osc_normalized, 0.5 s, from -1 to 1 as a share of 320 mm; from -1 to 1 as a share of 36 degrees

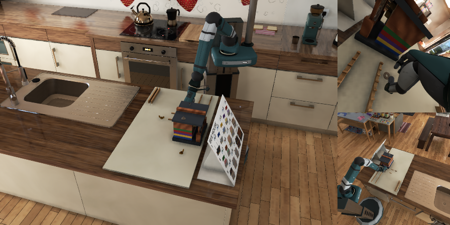R 509 -328 37, 2 -2 -100, 79 -61 3, 17, tips 17 24 106, 17 69 108, 7 43 74. Base. Camera 2126 -507 1227, -81 2 -59, 4 100 -2

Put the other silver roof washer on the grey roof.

[0.001, -0.001, -0.005, 0.000, 0.000, 0.000, 0.58, 0.000, -0.006, 0.000, 0.000, 0.007, -0.002, 0.000, 0.000, 0.000, 0.000, 0.000, 0.000]
